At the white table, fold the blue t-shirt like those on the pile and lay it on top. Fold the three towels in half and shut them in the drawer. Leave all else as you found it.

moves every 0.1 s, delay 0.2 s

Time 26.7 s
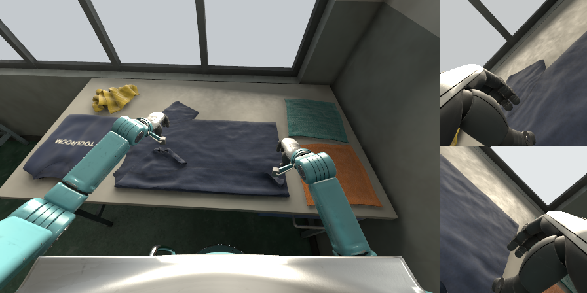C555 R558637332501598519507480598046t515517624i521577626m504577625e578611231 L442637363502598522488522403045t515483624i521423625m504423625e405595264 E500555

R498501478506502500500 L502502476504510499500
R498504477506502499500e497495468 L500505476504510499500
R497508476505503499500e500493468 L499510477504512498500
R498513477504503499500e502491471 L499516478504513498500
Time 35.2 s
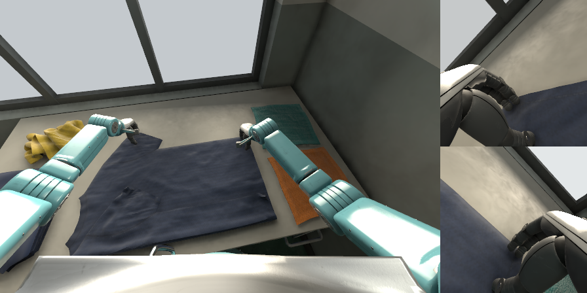C555 R528655363500600500481500598045t515516625i521576625m504576625e567597276 L402655370500600500519500402045t515483624i521423625m504423625e406586277 E500555

Rt500503500i500497500m500497500 Lt500497500i500503500m500503500
Rt500506500i500495500m500495500 Lt500495500i500505500m500505500
R500504499i500495500m500495500 L500503500
Rt500506500i500495500m500495500 Lt500496500i500505500m500505500
R501503500t500506500i500495500m500495500 Lt500496500i500505500m500505500
Rt500506500i500495500m500495500 L500504499t500496500i500505500m500505500
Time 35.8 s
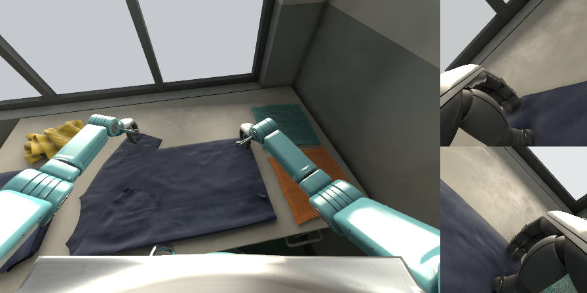C555 R528655363500600500481500598038t515519625i521572626m504572625e567597276 L402655371500600500519500402038t515480624i521427625m504428625e406586277 E500555

R501504500500501500500t500506500i500494500m500495500 Lt500496500i500505500m500505500
Rt500507499i500494500m500495500 Lt500495500i500505500m500505500
Rt500507499i500494500m500495500 Lt500495500i500505500m500505500
Rt501507500i500494500m500495500 Lt500495500i500505500m500505500
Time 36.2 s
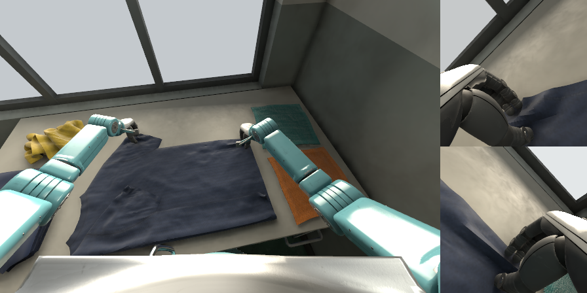C555 R528655363500600500481500598027t514523625i521565626m504566625e567597276 L402655371500600500519500402029t515477625i521433625m504433625e406586277 E500555

Ri500494500m500495500 Lt500494500i500505500m500505500
Rt500505500i500494500m500495500 Lt500494500i500505500m500505500
Rt500506500i500494500m500495500 Lt500494500i500505500m500505500
Rt500507499i500493499m500495500 Lt500494499i500505500m500505500
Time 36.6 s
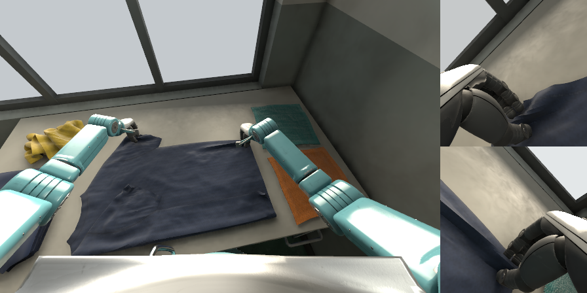C555 R528655363500600500482500598015t515529625i521558626m504560625e567597276 L402655371500600500519500402018t515472625i521439625m505439625e406586277 E500555

Rt500507499i500493499m500495500 Lt500493499i500505500m500505500
Rt500508499i500493499m500495500 Li500505500m500505500
Rm500495500 Lt500495500i500505500m500505500
Rt501501500i500495499m500495500 Lt500496500i500505500m500505500
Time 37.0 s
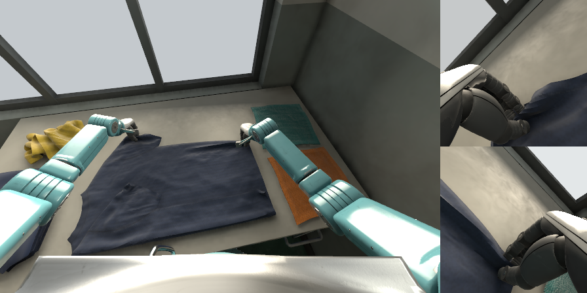C555 R528655363500600500482500598004t514534625i521552626m504554625e567597275 L402655371500600500519500402006t515466624i521445625m505445625e406586277 E500555

Rm500494499 Lt500495500i500505499m500505500
Rt501510498i499494498m500497499 Lt500494500i500505499m500505500
Rt502517495i498491496m501496497 L500504499t500496499i500502499m500501499
Rt502522493i498488495m501495497 L500504499t501489497i499507498m500503498
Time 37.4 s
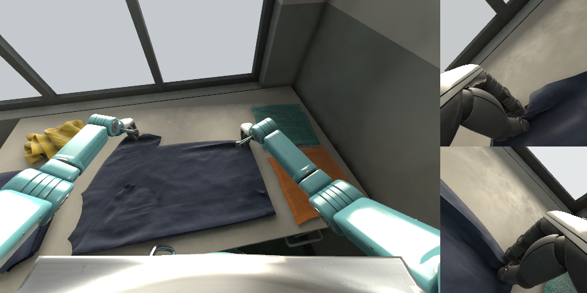C555 R528654363500600501482499598002t515532625i522549625m504549626e567597276 L402655371500600500519500402000t515465625i521449626m505450626e406586277 E500555

Rt502522493 Lt501483494i498511495m500505497
Lt502479493i498513495m500507497
hold
hold
